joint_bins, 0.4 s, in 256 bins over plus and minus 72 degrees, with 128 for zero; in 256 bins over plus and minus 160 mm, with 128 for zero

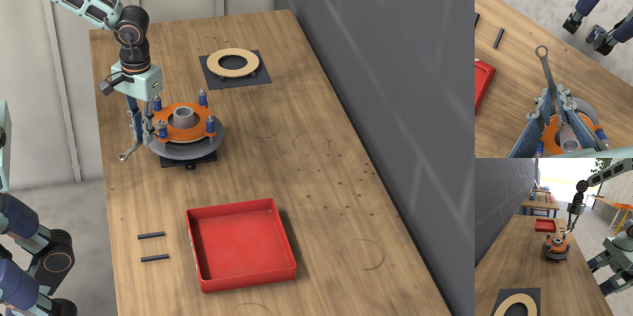R joints 30 11 15 114 -2 56 119, 421 -114 144, 0 1 -100, -73 69 1, 13. Torso joints 328. Base. Camera 363 -1563 1231, 14 76 -63, 98 -19 -1

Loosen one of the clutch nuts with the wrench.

136 132 136 124 125 129 116 0 128 128 128 128
